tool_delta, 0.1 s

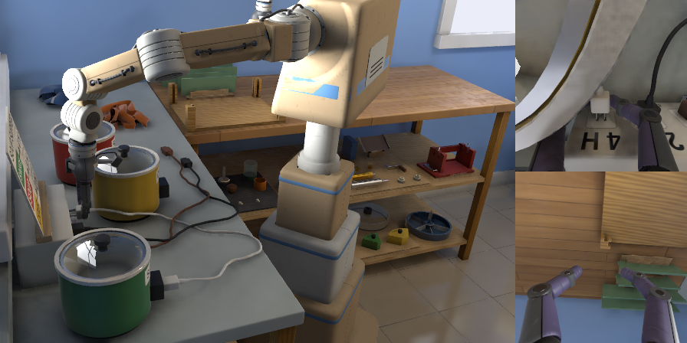R 43 528 2112, -2 100 6, -91 0 -40, 58, tips 0 -37 146, 0 37 146. L -369 686 1107, -7 100 -1, 41 1 -91, 21, tips 0 18 145, 0 -20 146. Base. Camera 738, 3 45 89, 100 -6 0

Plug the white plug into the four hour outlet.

R500500500500500500501t500500500i500500501 L495500500500500500485t500471485i500543474 B500500500
